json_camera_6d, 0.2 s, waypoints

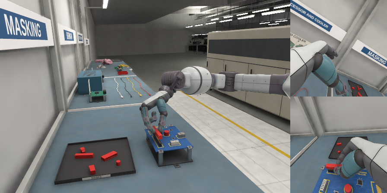R 42 124 810, 13 90 -43, -99 7 -15, 0, tips 22 43 153, 25 72 155, 9 56 79. L 250 1 258, -58 16 80, 81 9 58, 119, tips 21 13 152, 30 -130 154, 6 -130 154. Base. Camera 434, -3 -97 -26
{"right": {"position": [0.042, 0.124, 0.810], "rotation": [0.109, -0.440, -0.892, -0.986, 0.067, -0.154], "gripper": 0.000, "thumb": [0.022, 0.043, 0.153], "index": [0.025, 0.072, 0.155], "middle": [0.009, 0.056, 0.079]}, "left": {"position": [0.250, 0.001, 0.258], "rotation": [-0.021, -0.983, 0.181, 0.812, 0.089, 0.577], "gripper": 0.119, "thumb": [0.021, 0.013, 0.152], "index": [0.030, -0.130, 0.154], "middle": [0.006, -0.130, 0.154]}, "base": [0.000, 0.000, 0.000]}

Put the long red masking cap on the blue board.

{"right": {"position": [0.043, 0.129, 0.811], "rotation": [0.109, -0.441, -0.891, -0.984, 0.077, -0.158], "gripper": 0.000, "thumb": [0.024, 0.052, 0.151], "index": [0.025, 0.064, 0.153], "middle": [0.009, 0.055, 0.079]}, "left": {"position": [0.250, 0.003, 0.258], "rotation": [-0.023, -0.983, 0.181, 0.813, 0.087, 0.576], "gripper": 0.119, "thumb": [0.021, 0.013, 0.152], "index": [0.030, -0.130, 0.154], "middle": [0.006, -0.130, 0.154]}, "base": [0.000, 0.000, 0.000]}
